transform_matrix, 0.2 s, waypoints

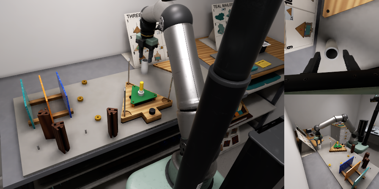R 632 -151 104, 0 0 -100, -96 -29 0, 54. Base. Camera -210 366 660, 66 -40 -63, -48 -88 6
matrix: 0.291 -0.957 -0.002 0.632 -0.957 -0.291 -0.001 -0.151 0.000 0.002 -1.000 0.104; gripper: 0.054
base: 0.000 0.000 0.000

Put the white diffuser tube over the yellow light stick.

matrix: 0.292 -0.957 -0.001 0.632 -0.957 -0.292 -0.001 -0.151 0.000 0.001 -1.000 0.081
